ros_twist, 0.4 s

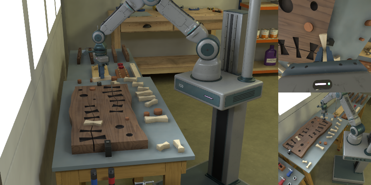R 451 -413 93, -1 0 -100, -13 -99 0, 11. Base. Camera 1357 1238 723, -54 -76 -36, -82 58 0

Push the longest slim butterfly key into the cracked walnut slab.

twist: {linear: {x: 0.014, y: 0.208, z: -0.008}, angular: {x: -0.02, y: -0.01, z: -0.30}}
gripper: {position: 0.000}
cmd_vel: {linear: {x: 0.000, y: 0.000}, angular: {z: 0.000}}
